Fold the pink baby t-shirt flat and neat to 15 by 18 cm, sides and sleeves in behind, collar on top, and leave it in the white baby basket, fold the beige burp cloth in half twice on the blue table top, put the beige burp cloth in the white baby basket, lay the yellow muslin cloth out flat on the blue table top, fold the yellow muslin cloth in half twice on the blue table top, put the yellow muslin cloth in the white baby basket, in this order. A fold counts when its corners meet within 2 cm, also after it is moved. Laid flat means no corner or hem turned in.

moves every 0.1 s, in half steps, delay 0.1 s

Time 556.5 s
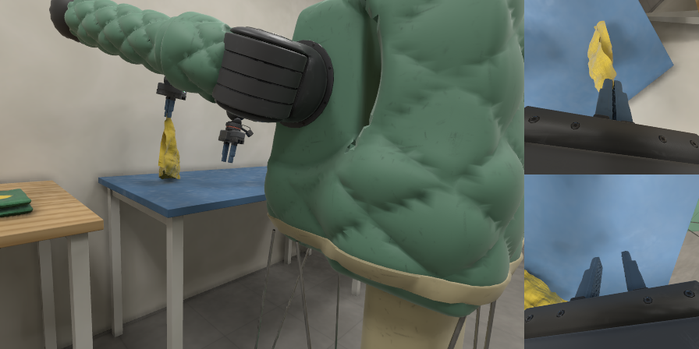C508 R466534557485598485575502434030e597477592 L402486563482598504404481523002e391432434

L513420443487520502500
L514420440487520500500
L515420439486520498500
L514418440487520500500
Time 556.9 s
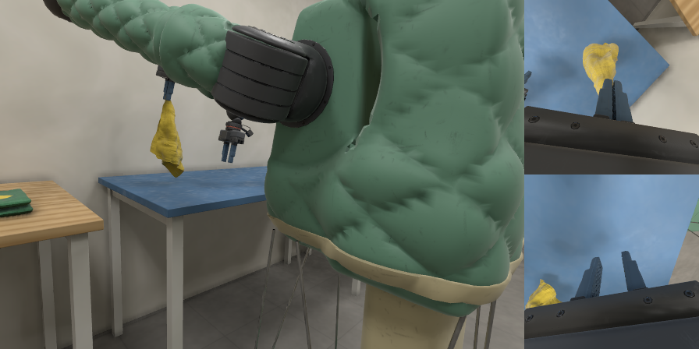C508 R466534557485598485575502434030e598477592 L405467549481598496410484541002e391424426

L514420440488520499500e508464480
L515422439488520497500e522440476
L515420439488518497500e531426472
L515420439488518499500e534428473
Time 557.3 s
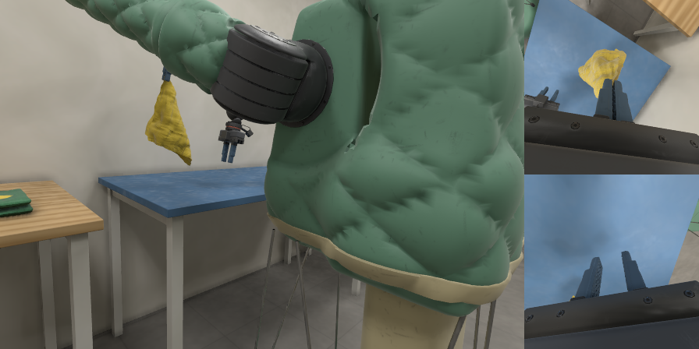C508 R466534557485598485575501434030e598477592 L408452538481598491416489554002e395410417

L513426443488518499500e536434474
L512430446490516498500e543432473
L511438453492514497500e538442477
L510444455492514497500e534450484
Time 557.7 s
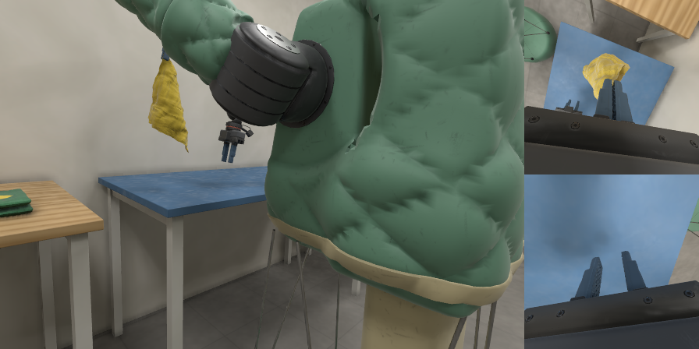C508 R466534557485598485575502434030e597477592 L411437526481597486424495565002e403393408

L507454463492512497500e531460490
L507460468495508498500e522476496
L505472478496506500500
L501484484497504499500
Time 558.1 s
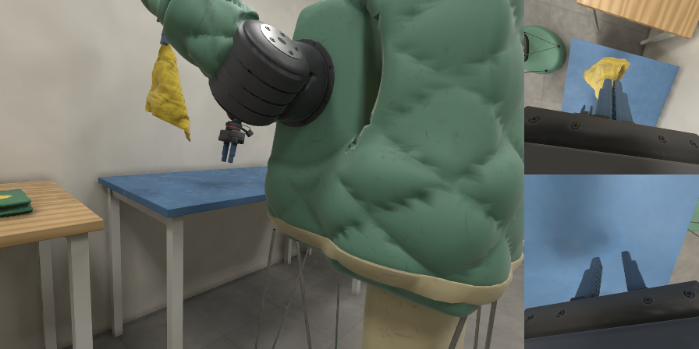C508 R466534557485598485575502434030e597477592 L413428519481597483429499571002e408386403

L500490491
hold
hold
hold
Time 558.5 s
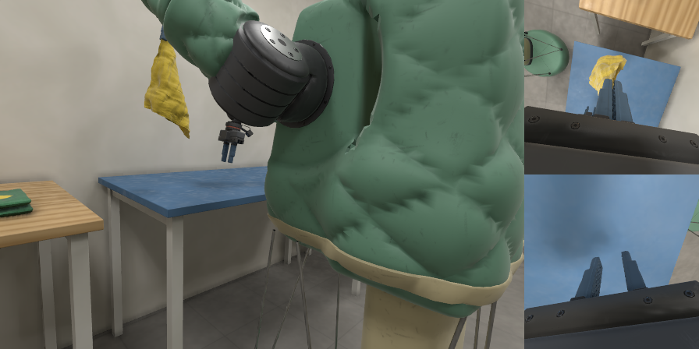C508 R466534557485598485575502434030e597477592 L413426518482597482430500571002e408386402

hold
hold
L500498496
hold
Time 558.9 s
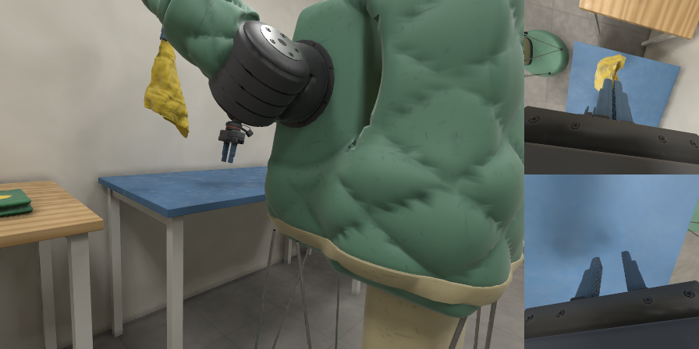C508 R466534557485598485575502434030e597477592 L413426518481597482430500571002e408386402

L502498495
hold
hold
hold
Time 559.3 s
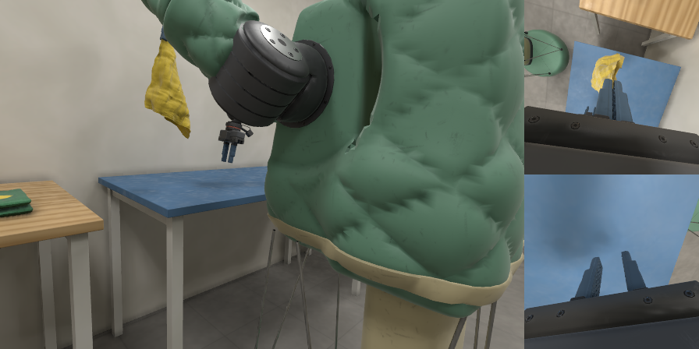C508 R466534557485598485575502434030e597477592 L413427518481597482430500571002e408386402

hold
hold
hold
hold
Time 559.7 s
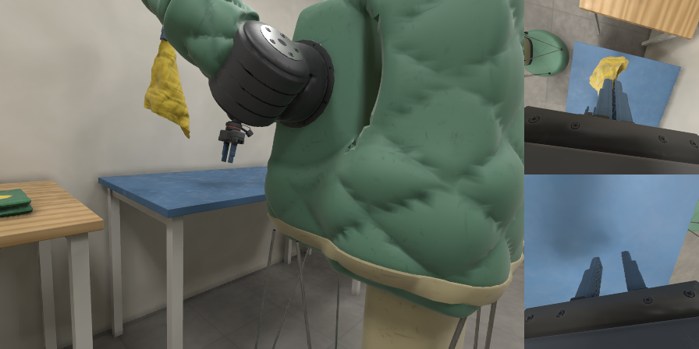C508 R466534557485598485575502434030e597477592 L413427518482597482430500571002e408386402

hold
hold
hold
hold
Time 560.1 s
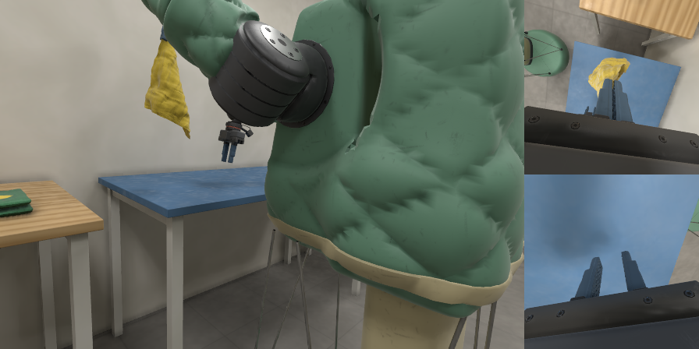C508 R466534557485598485575502434030e597477592 L413427518482597482430500571002e408386402

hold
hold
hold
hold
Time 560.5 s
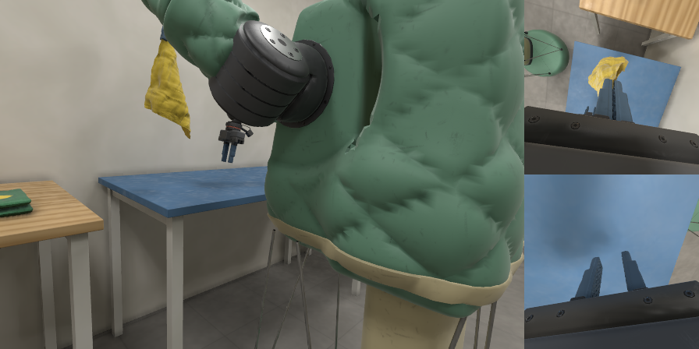C508 R466534557485598485575502434030e597477592 L413427518482597482430500571002e408386402

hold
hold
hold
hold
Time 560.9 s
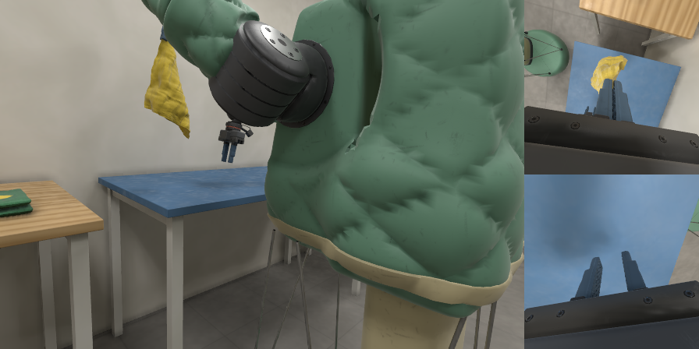C508 R466534557485598485575502434030e597477592 L413427518481597482430500571002e408386402

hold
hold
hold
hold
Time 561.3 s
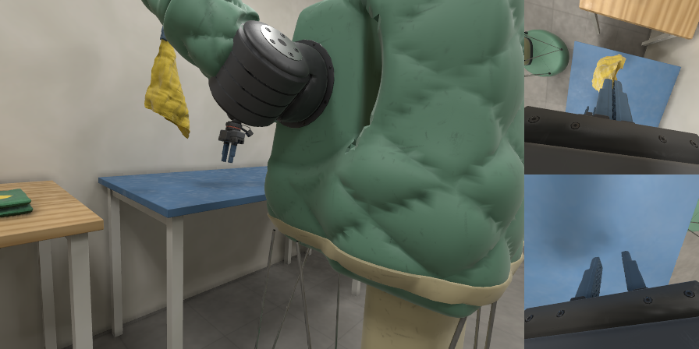C508 R466534557485598485575502434030e597477592 L413427518482597482430500571002e408386402

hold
R498496496498500501500 L500498496500504500500
R497494495497500504500 L500498496500506500500
R495490494494502507500 L501498497501512497500
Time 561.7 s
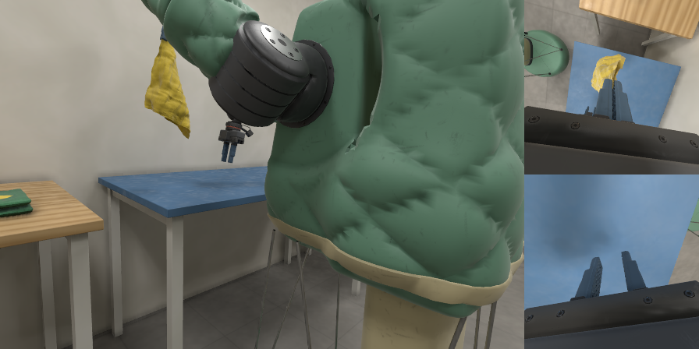C508 R466534557485598484575501434030e598477592 L413427518481597482431500573002e408386402

R492488493491502509503 L501496497502518495500
R489486492489502510500 L502496495502522495500
R486484489486502513500 L502498495502528495500
R485482487485502516500 L500498496500532496500e486516509
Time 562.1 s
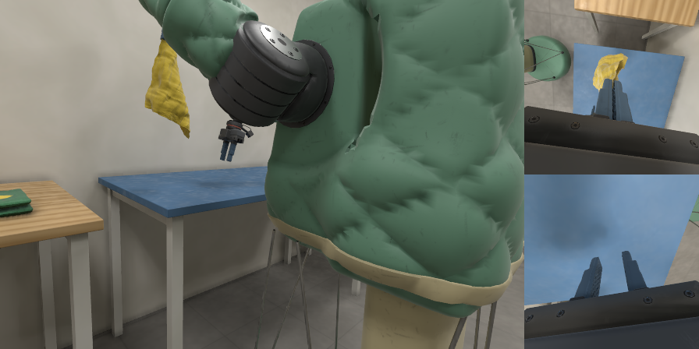C508 R464532556478595478574502433033e600480592 L414426518482597486443501582002e405389400

R483482488484502517500 L500498496502534495500
R484482490484502517500 L503496496503534496500
R486482489485502514500 L502498495503534496500
R486482489485502514503 L503498496503534496500
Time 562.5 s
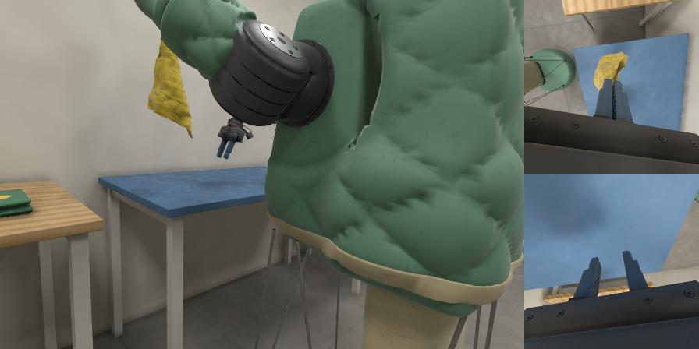C508 R460528554466588467573502432033e604483592 L414426518482598492466502594002e402392398

R486484489485502514500 L502498495501534497500
R486484489486502513500 L502496495501534497500e487518506
R486482489486502513500 L503496496501534497500
R488484488486502513500e502516499 L502496495502534499500
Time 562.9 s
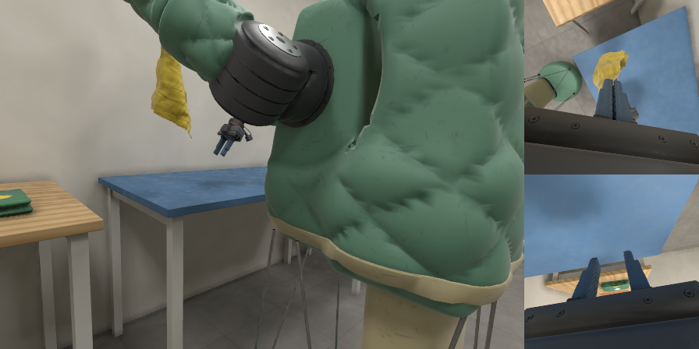C508 R457525552457580458572502430036e606487591 L414426518483598497491501600002e399395396

R489484490486502513500e502514499 L502498495504534498500
R489484490486500513500 L502498495504534498500
R489486490487500510503 L503498496503534501500
R489486492489502510500 L503498496501534502500e487514506
